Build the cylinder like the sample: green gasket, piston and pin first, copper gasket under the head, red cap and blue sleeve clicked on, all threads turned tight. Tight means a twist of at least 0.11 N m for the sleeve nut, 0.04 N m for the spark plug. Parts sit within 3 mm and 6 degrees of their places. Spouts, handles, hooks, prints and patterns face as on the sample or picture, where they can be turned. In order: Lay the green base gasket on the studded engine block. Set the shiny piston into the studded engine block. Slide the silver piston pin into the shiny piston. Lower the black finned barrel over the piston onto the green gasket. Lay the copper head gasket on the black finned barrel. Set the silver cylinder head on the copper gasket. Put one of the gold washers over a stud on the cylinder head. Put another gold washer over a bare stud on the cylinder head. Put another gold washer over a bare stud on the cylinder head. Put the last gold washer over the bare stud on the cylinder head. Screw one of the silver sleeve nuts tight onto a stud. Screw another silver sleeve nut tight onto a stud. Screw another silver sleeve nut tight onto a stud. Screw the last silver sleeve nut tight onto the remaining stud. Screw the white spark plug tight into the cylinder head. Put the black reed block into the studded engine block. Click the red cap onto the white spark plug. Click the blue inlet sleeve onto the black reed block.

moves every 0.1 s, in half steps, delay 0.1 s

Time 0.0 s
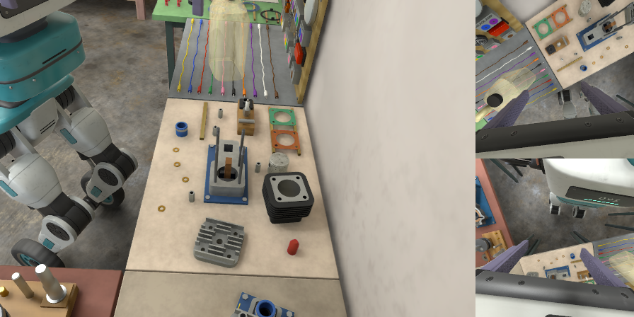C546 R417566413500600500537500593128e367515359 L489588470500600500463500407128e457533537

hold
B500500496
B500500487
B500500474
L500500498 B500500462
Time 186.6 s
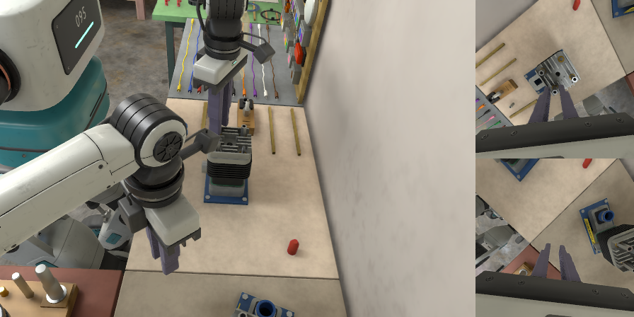C546 R480629320500600500561500421022e424568271 L498623396500600500465500406022e486556470

L500500500498400500500
L500500500498400500500e494478499
L500500500500400500500
L500500498500400500500
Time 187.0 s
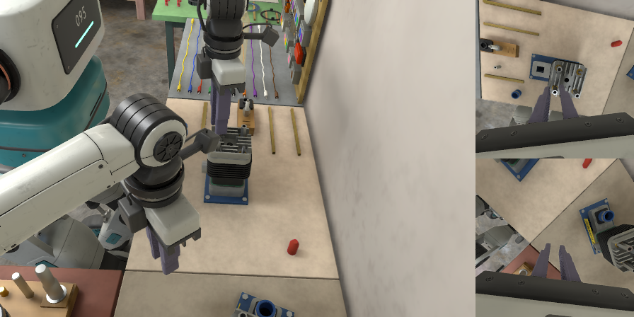C546 R480629321500600500561500421022e424568271 L498623396500600500541500409022e485552470

L500500500500402500500
L500500500500402500500
L500500500500400500500e491478496
L500500500500400500500
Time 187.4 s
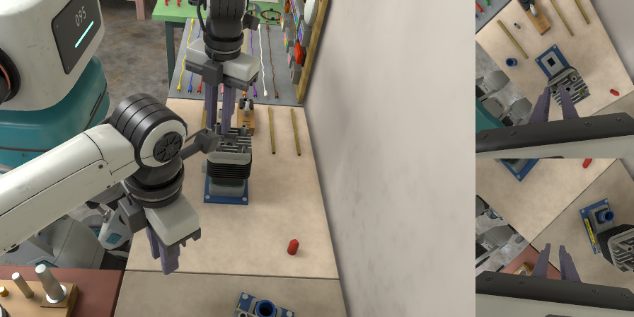C546 R480629320500600500561500421022e424568271 L498623396500600500593500463022e483548469

L500500500500400498500
L500500500498400499500
L500500500498400500500e488474495
L500500500500402500500
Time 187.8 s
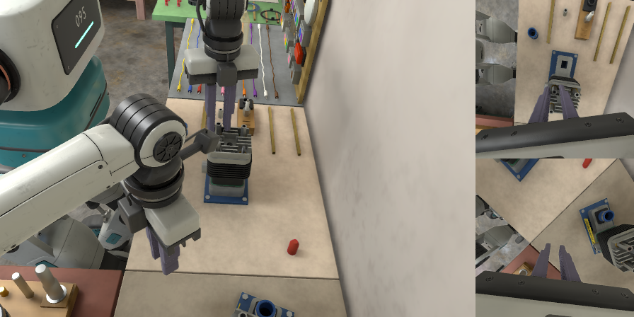C546 R480629320500600500561500421022e424568271 L498623396500600500592500538022e481543468

L500498500500402500500
L498500500500400500500
L500500500500400500500
L500500500500400500500e483472488
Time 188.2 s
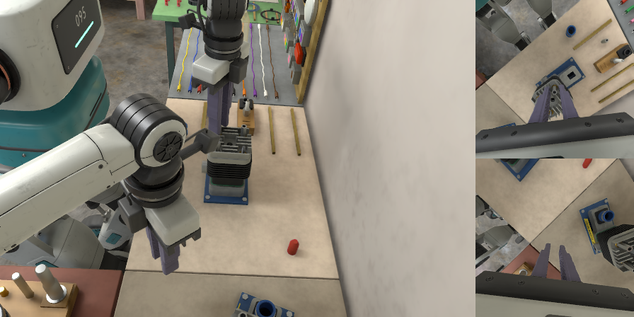C546 R480629320500600500561500421022e424568271 L498623396500600500531500595022e478537465

L500500500500400500500
L500500500500402500500
L500500500500402500500
L500500500500404500500
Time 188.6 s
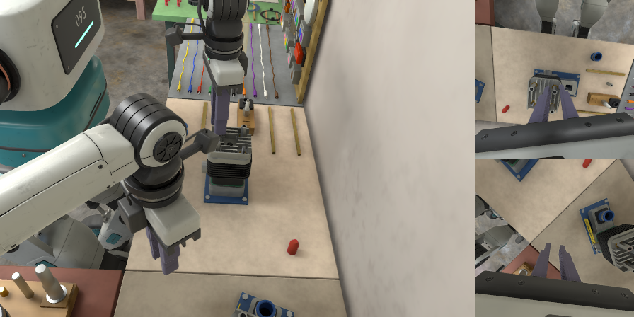C546 R480629320500600500561500421022e424568271 L498623396500600500465500594022e475532463

L500500500500420500500
L500500500500440500478
L500500500500466500500
L500500500500486500500
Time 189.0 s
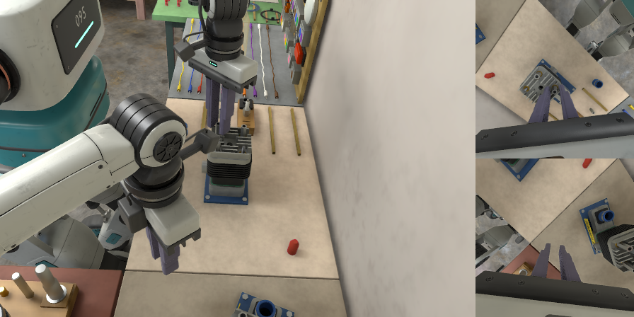C546 R480629320500600500561500421022e424568271 L498623396500600500421500561022e471528460

L500500500500498500500
L500500500500512500500
L500500500500550500500e506508507
L500500500500588500500
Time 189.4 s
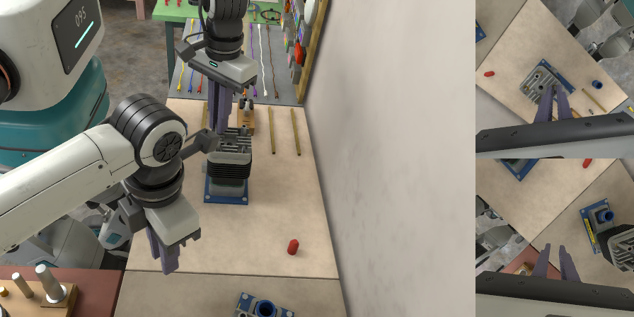C546 R480629320500600500561500421022e424568271 L498623396500600500425500566010e471528460

L500500500500604500500
L500500500500606500500
L500498500500608500500
L500498500500608500500
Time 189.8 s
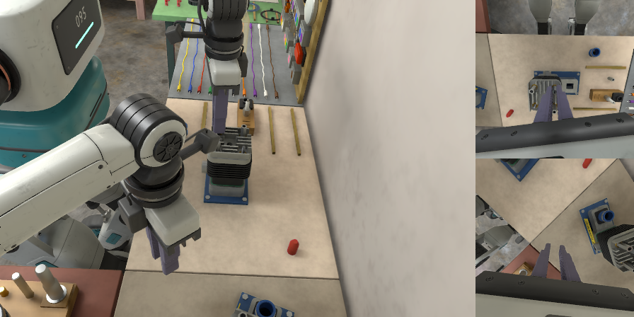C546 R480629320500600500561500421022e424568271 L498623396500600500494500600010e475533463

L500498500500606500500
L500498500500606500500
L500498500500608500500e513522509
L500498500500608500500
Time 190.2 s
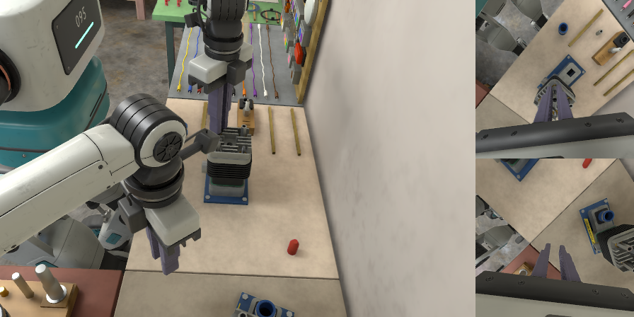C546 R480629320500600500561500421022e424568271 L498623396500600500570500571010e479540467

L500498500500606500500
R500500500 L500498500500606500500
L500498500500608500500
L500498500500608500500e507518504
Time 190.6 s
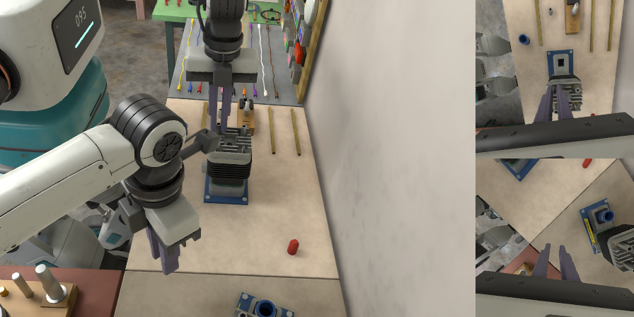C546 R480629320500600500561500421022e424568271 L498623396500600500600500497010e482545468

L500498500500606500500
L500498500500606500500
L500498500500608500500
L500498500500608500500
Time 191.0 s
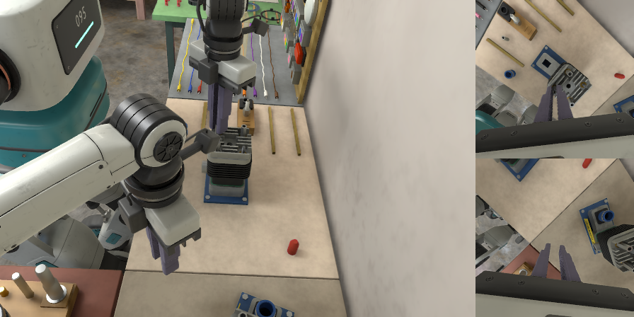C546 R480629320500600500561500421022e424568271 L498623396500600500565500424010e484550469

L502498500500608500500e504512501
L502498500500606500500
L502498500500606500500
L502498500500608498500
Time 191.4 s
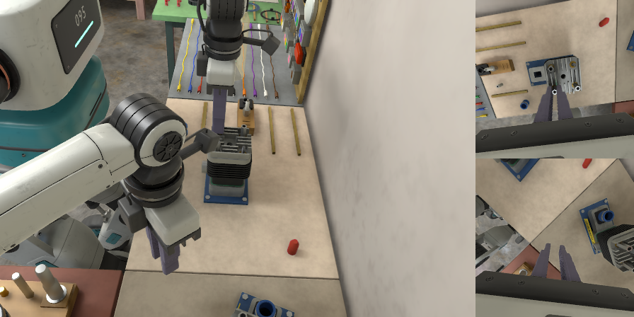C546 R480629320500600500561500421022e424567271 L498623396500600500488500401010e485554470

L502498500500608498500
L502498500500604498500
L502498500500586498500
L502498500500564498512
